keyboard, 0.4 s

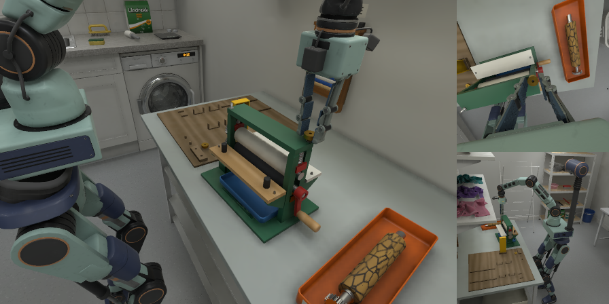R 178 252 463, -1 100 0, 56 1 -83, 30. Base. Camera 519, 1 56 83, 100 -1 0

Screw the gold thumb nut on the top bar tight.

> d13 f1 w12 l1
